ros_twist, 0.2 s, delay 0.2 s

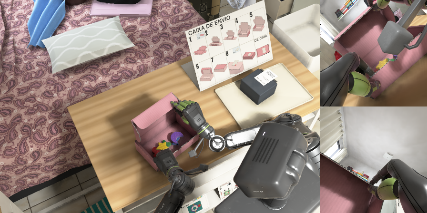R 556 -103 187, 98 9 -20, 20 3 98, 0, tips 15 43 124, 15 59 127, 6 45 63, -10 43 56, -22 42 51. L 446 37 53, 39 -9 -92, -90 19 -40, 0, tips 16 -37 124, 17 -51 125, 7 -45 63, -10 -43 56, -22 -42 51. Base. Camera -99 410 1347, 48 -33 -81, -62 -78 -5

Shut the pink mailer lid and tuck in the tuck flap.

right_twist: {linear: {x: -0.011, y: 0.005, z: 0.016}, angular: {x: -0.01, y: 0.13, z: 0.04}}
right_gripper: {position: 0.000}
right_thumb: {thumb_x: 0.000, thumb_y: 0.000, thumb_z: 0.000}
right_index: {index_x: 0.000, index_y: 0.000, index_z: 0.000}
right_middle: {middle_x: 0.000, middle_y: 0.000, middle_z: 0.000}
right_ring: {ring_x: 0.000, ring_y: 0.000, ring_z: 0.000}
right_little: {little_x: 0.000, little_y: 0.000, little_z: 0.000}
left_twist: {linear: {x: 0.000, y: 0.000, z: 0.000}, angular: {x: 0.00, y: 0.00, z: 0.00}}
left_gripper: {position: 0.000}
left_thumb: {thumb_x: 0.000, thumb_y: 0.000, thumb_z: 0.000}
left_index: {index_x: 0.000, index_y: 0.000, index_z: 0.000}
left_middle: {middle_x: 0.000, middle_y: 0.000, middle_z: 0.000}
left_ring: {ring_x: 0.000, ring_y: 0.000, ring_z: 0.000}
left_little: {little_x: 0.000, little_y: 0.000, little_z: 0.000}
cmd_vel: {linear: {x: 0.000, y: 0.000}, angular: {z: 0.00}}
